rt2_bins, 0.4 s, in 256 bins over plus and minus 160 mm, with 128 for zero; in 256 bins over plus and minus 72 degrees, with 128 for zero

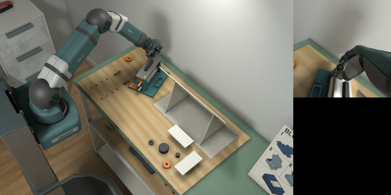R 695 224 141, -2 14 -99, 99 12 0, 32, tips 15 23 124, 21 70 125, 4 71 125. Base. Camera -62 -895 1467, 33 52 -78, 83 -56 -2

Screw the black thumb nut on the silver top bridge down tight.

0 128 128 128 114 126 148 167 128 128 128 128 128 128 128 128 128 128 128 128
